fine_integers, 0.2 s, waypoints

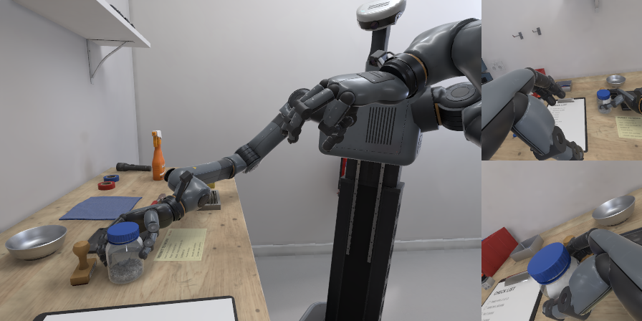R 758 -256 54, 72 58 -38, 63 -78 1, 61, tips 17 8 123, 27 84 125, 6 86 125, -16 86 121. L 577 34 293, 9 -51 -86, -91 30 -27, 76, tips 17 0 123, 28 -93 125, 6 -93 125, -13 -40 67. Camera 958 198 339, -76 -62 -21, -63 77 2
75819,-25569,5380,-22018,-7846,-14876,6076,1690,766,12339,2692,8391,12501,560,8593,12451,-1611,8626,12112,57723,3438,29264,15758,-23507,7214,7608,1694,-46,12343,2781,-9331,12509,560,-9276,12459,-1310,-4022,6675

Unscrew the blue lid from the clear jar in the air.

75787,-25564,5610,-22012,-7836,-14875,5623,1690,1169,12339,2701,8079,12501,560,8498,12472,-1607,8576,12113,57727,3342,29194,15775,-23542,7172,7646,1703,-10,12340,2752,-9328,12511,560,-9298,12460,-1314,-4027,6709
